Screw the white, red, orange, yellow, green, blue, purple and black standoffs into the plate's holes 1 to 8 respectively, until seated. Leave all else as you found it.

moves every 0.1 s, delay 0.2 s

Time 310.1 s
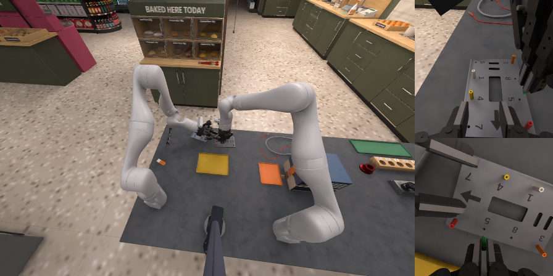C552 R528694392500600500595500531005e571569344 L516694407585553501501500400034e441575388

hold
hold
hold
R501503500500500500490
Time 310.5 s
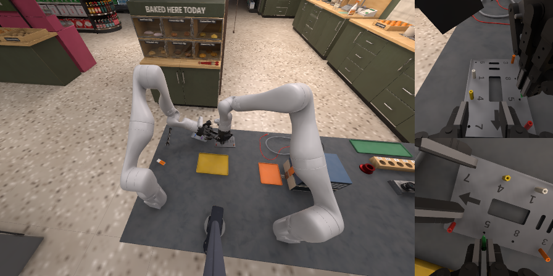C552 R528695393500600500595500530005e570570345 L516694407585553501501500400034e441575388

R501505501
R501506500
R500503501
R500503500
R500504500
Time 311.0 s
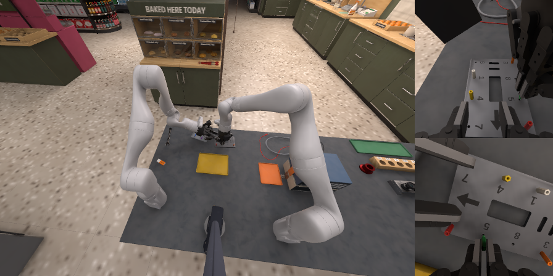C552 R528697393500600500595500530005e570571346 L516694407585553501501500400034e441575388

hold
hold
L501503501
R500502500500502500500 L502507501
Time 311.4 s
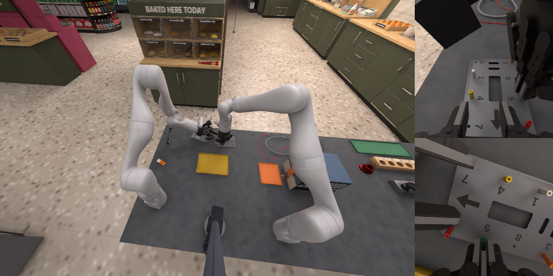C552 R528698393500600500595500530005e570571346 L516694407585553501501500400034e441575388

R500502500500510500500 L502512500
R500502500500518500500 L502514500e505511507
R500502500500522500500 L501514500500499500500
R500502500500523500500 L500513499
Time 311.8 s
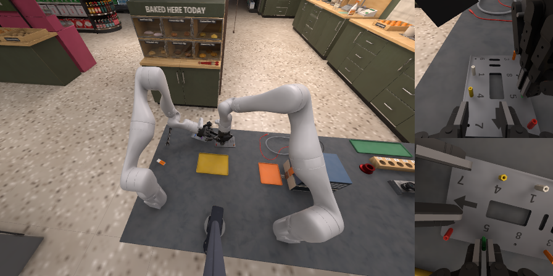C552 R528698393500600500599500516005e569571345 L517698407585553501501500400034e442579390

R500502500500522500500 L499510499
R500502500500522500500 L498508499
R499502500500523499500 L498508499
R499502500500523499500 L498511498
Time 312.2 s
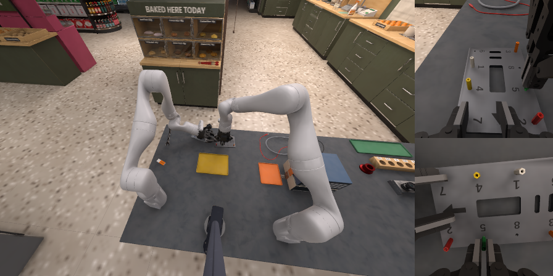C552 R528698393499600499599501486005e566570344 L517702407585552501502500400034e442582392

R499502500500523500500 L498512498
R500502500501523500500 L498513498
R499502500500522500500
R499502500500522500500
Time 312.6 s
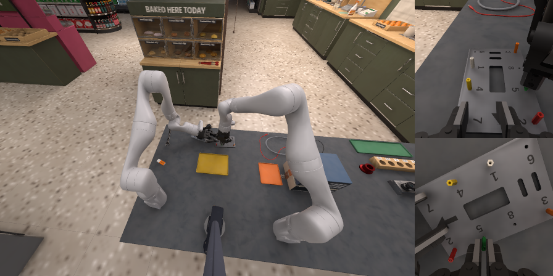C552 R528698393500600500588500453005e563570342 L517702407586551501502500400034e441583393

R499502500500523500500
R499502500500523500500
R499502500500523500500
R499503500500522500500
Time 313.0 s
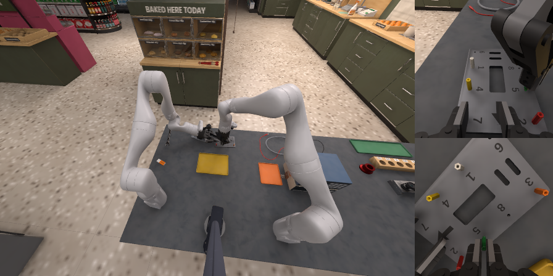C552 R528698393500600500567500426005e559569340 L517702407586551501502500400034e441584393

R499503500500522500500
R499503500500521500510
R499503500500513500505
R499503500500505500500
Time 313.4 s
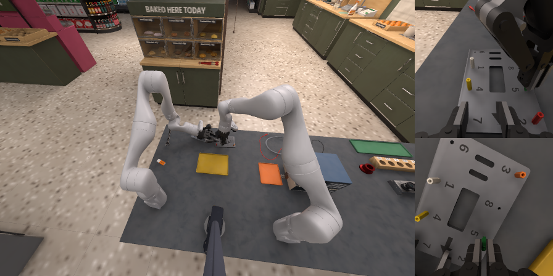C552 R528698393500600500538500407005e555569338 L517702407586551501502500400034e441584393

hold
R500499500
hold
hold
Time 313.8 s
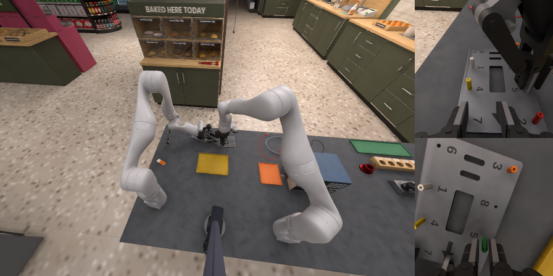C552 R527699393500600500530500405011e554570338 L517702407586551501502500400034e441584393

hold
R504503500500499500500
R507506501500497500500
R507508502500497500500
R504507502500497500500
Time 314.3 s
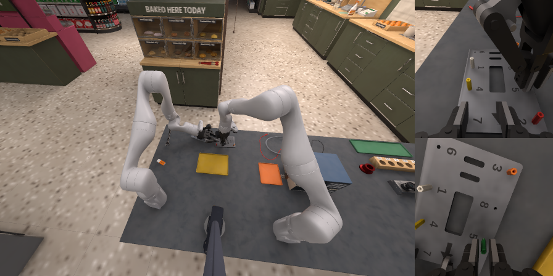C552 R528699393500600500532500405011e554570338 L517702407586551501502500400034e441584393

R503504503500497500500
R501501505500497500500
R491500501500497500500
R483501494500497500500
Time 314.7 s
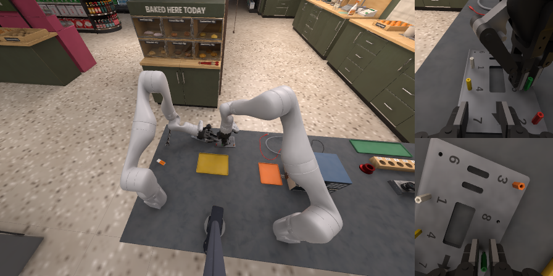C552 R530702395500600500536500407011e555571340 L517702407586551501501500400034e441584393

R485500490500497500500
R499499490500497500500 L498513498
R513500498501497500500e512493501
R519500505500498500500e516497506
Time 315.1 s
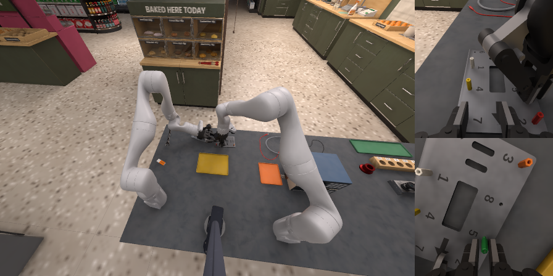C552 R526702392500600500540499409011e553572339 L517702407586551501502500400034e441584393

R515500509499498500500
R502500508499497500500
R488501501500497500500 L497513498
R483500494500497499500
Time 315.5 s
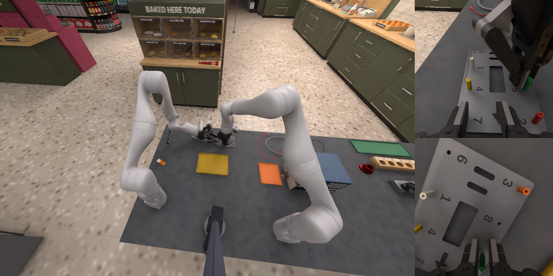C552 R531702394500600500544500410011e558570340 L517702407586551501502500400034e441584393

R487500490500497500500
R499499490500497500500
R514499499500497500500
R518500507500497500500
